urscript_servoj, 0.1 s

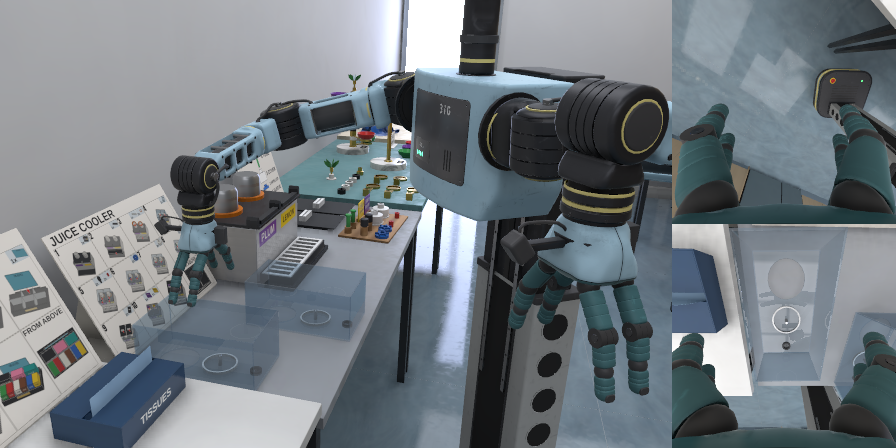R joints 74 29 -86 78 -102 84 -8, 530 -132 184, -1 0 -100, -54 -84 1, 112, tips 19 -85 120, 19 84 120, -19 85 120, -19 -85 120. L joints 86 124 -72 119 -81 102 -94, 236 528 378, 0 0 -100, 0 -100 0, 112, tips 19 66 131, 19 -66 131, -19 -66 131, -19 66 131. Torso joints 747. Base. Camera 619 937 677, -30 -90 -33, -95 31 2
servoj([1.2933, 0.5062, -1.5071, 1.3654, -1.7862, 1.4584, -0.1358]) # right
rq_move(0) # right
set_thumb([0.019, -0.085, 0.120]) # right
set_index([0.019, 0.084, 0.120]) # right
set_middle([-0.019, 0.085, 0.120]) # right
set_ring([-0.019, -0.085, 0.120]) # right
servoj([1.4963, 2.1681, -1.2549, 2.0751, -1.4095, 1.7719, -1.6406]) # left
rq_move(0) # left
set_thumb([0.019, 0.066, 0.131]) # left
set_index([0.019, -0.066, 0.131]) # left
set_middle([-0.019, -0.066, 0.131]) # left
set_ring([-0.019, 0.066, 0.131]) # left
set_torso([0.747])
set_base([0.000, 0.000, 0.0000])

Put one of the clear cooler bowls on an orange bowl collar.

servoj([1.2467, 0.4980, -1.5281, 1.3362, -1.8209, 1.3939, -0.1363]) # right
rq_move(1) # right
set_thumb([0.019, -0.085, 0.119]) # right
set_index([0.019, 0.085, 0.119]) # right
set_middle([-0.019, 0.085, 0.119]) # right
set_ring([-0.019, -0.084, 0.119]) # right
servoj([1.4961, 2.1680, -1.2562, 2.0733, -1.4096, 1.7711, -1.6422]) # left
